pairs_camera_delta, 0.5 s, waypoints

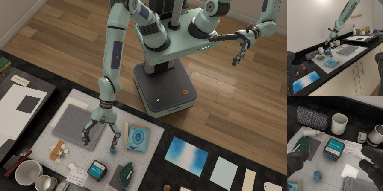R -201 218 1066, -19 95 25, -98 -18 -3, 103, tips 0 -64 177, 15 62 178, -15 62 178. L 407 -233 1162, -87 47 -18, -49 -70 52, 152, tips 0 92 177, 15 -91 178, -15 -91 178. Camera 2149, 3 -45 -89

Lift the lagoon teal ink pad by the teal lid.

R: position x=-13 y=+92 z=+25 rotation rx=+3.8 ry=+6.8 rz=+13.5 grip=+1 thumb thumb_x=+0 thumb_y=+0 thumb_z=+0 index index_x=+0 index_y=+1 index_z=+0 middle middle_x=+0 middle_y=+1 middle_z=+0 | L: position x=+0 y=+0 z=+0
